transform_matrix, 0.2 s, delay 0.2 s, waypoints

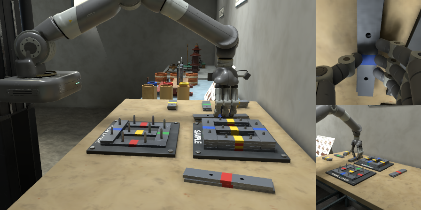R 749 131 45, 0 0 -100, 16 -99 0, 21, tips 0 -23 176, 30 21 178, 0 21 178, -30 21 178. Base. Camera 633 -977 334, -13 96 -24, 99 13 -1
matrix: 0.988 0.156 -0.002 0.749 0.156 -0.988 0.002 0.131 -0.002 -0.002 -1.000 0.045; gripper: 0.021; thumb: 0.000 -0.023 0.176; index: 0.030 0.021 0.178; middle: 0.000 0.021 0.178; ring: -0.030 0.021 0.178
base: 0.000 0.000 0.000

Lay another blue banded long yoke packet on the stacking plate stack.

matrix: 0.988 0.155 -0.002 0.749 0.155 -0.988 0.002 0.131 -0.002 -0.002 -1.000 0.043; gripper: 0.001; thumb: 0.000 -0.018 0.176; index: 0.030 0.016 0.178; middle: 0.000 0.016 0.178; ring: -0.030 0.017 0.178
base: 0.000 0.000 0.001
